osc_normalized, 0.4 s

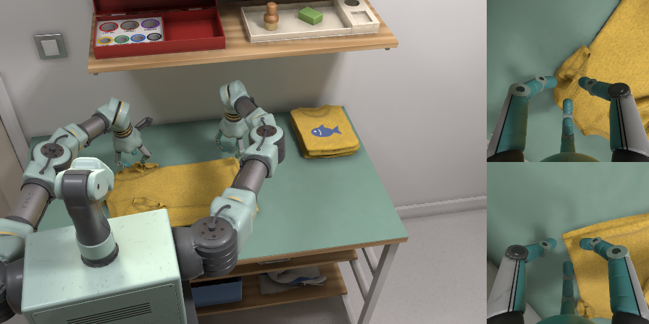R 640 -405 840, 7 0 -100, -69 72 -5, 43, tips 0 -29 147, 26 15 147, -25 15 147. L 662 -76 848, 18 -11 -98, -51 -86 0, 40, tips 0 28 146, 25 -14 147, -24 -14 147. Base. Camera -563 -117 1993, 69 -19 -70, -25 -97 1

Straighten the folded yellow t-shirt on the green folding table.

[0.006, 0.003, -0.116, 0.001, 0.055, -0.027, 0.40, 0.000, 0.000, 0.000, 0.000, 0.000, 0.000, 0.000, 0.000, 0.000, 0.009, -0.023, -0.134, -0.017, 0.005, -0.013, 0.44, 0.000, 0.000, 0.000, 0.000, 0.000, 0.000, 0.000, 0.000, 0.000, 0.000, 0.000, 0.000]
